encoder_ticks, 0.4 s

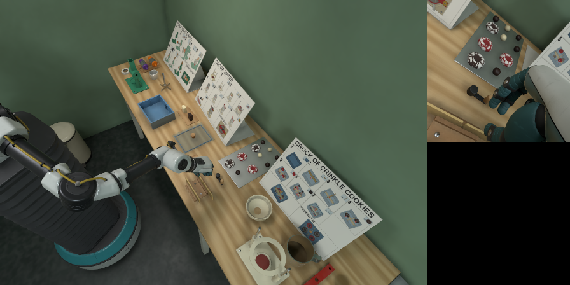R joints -13 71 80 58 -39 26, 391 -671 150, 0 0 -100, 89 -45 0, 19, tips 15 29 124, 24 64 125, 6 64 126, -10 40 66, -22 39 60. Torso joints 440. Base. Camera -25 -1002 1072, 50 33 -80, 55 -84 0
1905,2859,2956,2704,1601,2345,19,15,29,124,24,64,125,6,64,126,-10,40,66,-22,39,60,440,0,0,2048

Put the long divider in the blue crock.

2109,2674,2734,2676,1581,2064,19,15,29,125,24,64,125,6,64,126,-10,40,66,-21,39,59,439,0,0,2048
